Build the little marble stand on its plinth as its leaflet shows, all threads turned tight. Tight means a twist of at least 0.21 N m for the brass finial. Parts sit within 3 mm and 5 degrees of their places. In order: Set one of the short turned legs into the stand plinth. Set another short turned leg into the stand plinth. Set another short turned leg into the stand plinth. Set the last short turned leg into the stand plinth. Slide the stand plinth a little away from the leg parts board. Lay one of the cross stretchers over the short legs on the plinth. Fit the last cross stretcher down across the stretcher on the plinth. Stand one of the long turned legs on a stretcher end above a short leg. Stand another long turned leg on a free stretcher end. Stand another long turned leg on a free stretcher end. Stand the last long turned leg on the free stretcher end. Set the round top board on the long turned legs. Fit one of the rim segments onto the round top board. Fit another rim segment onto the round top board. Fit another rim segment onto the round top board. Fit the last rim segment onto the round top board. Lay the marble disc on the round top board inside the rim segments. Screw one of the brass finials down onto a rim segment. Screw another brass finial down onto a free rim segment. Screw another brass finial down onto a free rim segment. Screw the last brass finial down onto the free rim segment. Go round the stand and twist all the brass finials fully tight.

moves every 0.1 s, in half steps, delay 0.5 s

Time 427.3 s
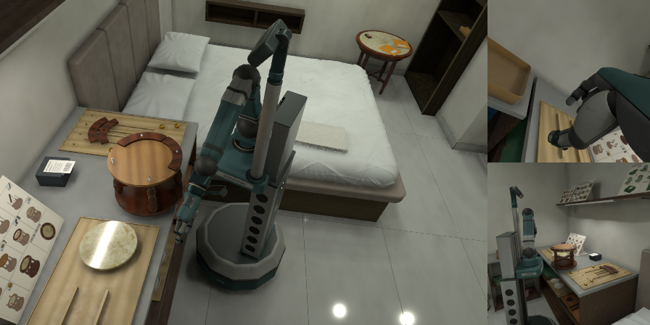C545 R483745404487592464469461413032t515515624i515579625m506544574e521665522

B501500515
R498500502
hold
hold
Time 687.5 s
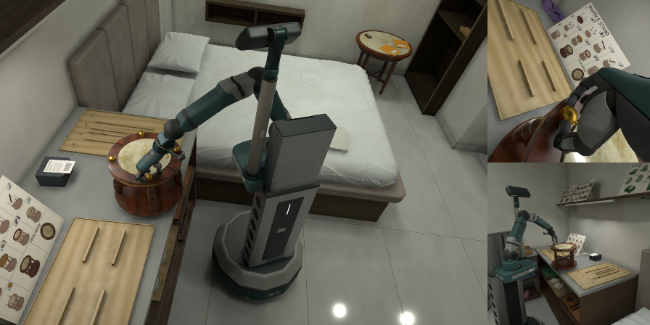C545 R436757475500600500411500454013t515526608i520563608m507545563e532670529

hold
hold
Rt504507496i500491496
R498502502502498500500t500501499i500498499
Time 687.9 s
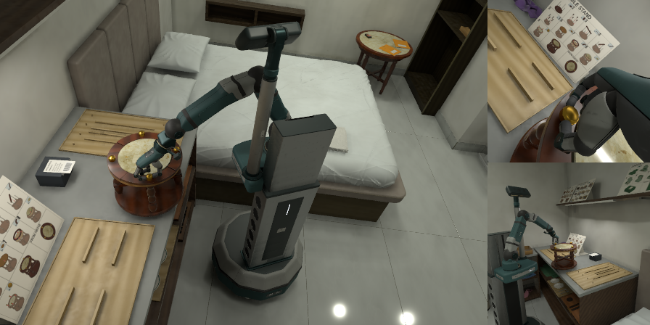C545 R436757475504599485403500474013t514527607i520564609m507545563e533669530

R498502502506494501500t499498500i500502500
R498502502508490501500t498496500i500504500
R498502502508488503500t498492500i499510500m500499502
R498500500510486503500t500492500i498509499m500499505
R500500500510486503500t502497499i498506499m500500506
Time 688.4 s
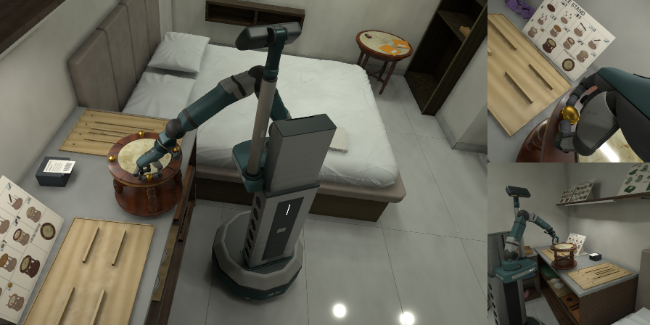C545 R436757475504599484403500476013t515527607i520564609m507545563e533669530

R500500498506490501500t503501499i498501499m500500506
R500500500502496502500m500500506
Ri499499500m500499505
R502498500
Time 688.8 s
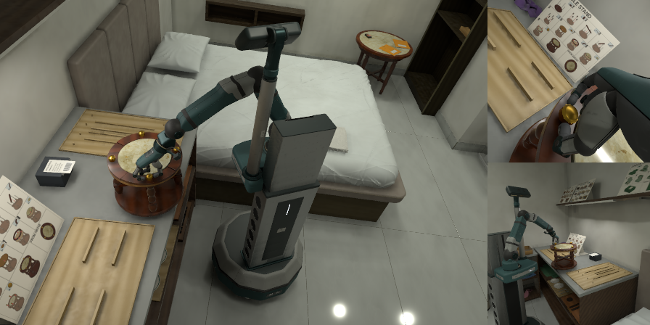C545 R436757475503599490405500467024t513519607i519572608m507544565e532669529

hold
hold
hold
R502500500
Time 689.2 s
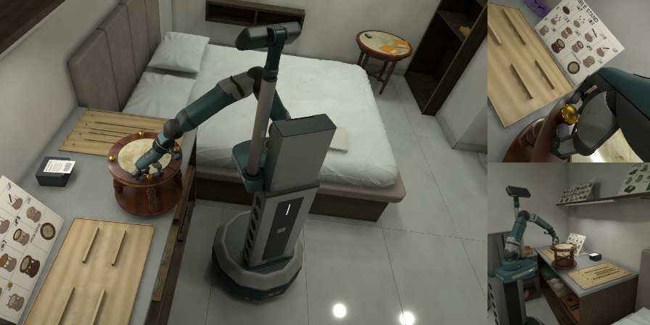C545 R435757475502600494407500463023t516520606i517573608m507544572e532670529

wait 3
R500490500t500499500i500502500
R500476500i500501500
R505454507502498502500
R511440519505494503500
R524438545514484510500
R538450572521474517500
